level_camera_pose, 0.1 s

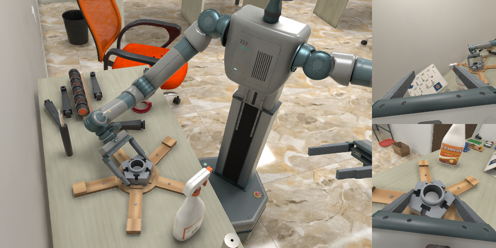R -100 1045 810, 66 61 -43, -54 0 -84, 122. L 434 626 554, -99 7 -15, -11 41 90, 128. Base. Camera 1092, 6 68 73, 100 -9 0
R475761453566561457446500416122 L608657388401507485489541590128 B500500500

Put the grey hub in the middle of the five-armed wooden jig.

R475761453566561457446500416128 L608657388401507485489542590128
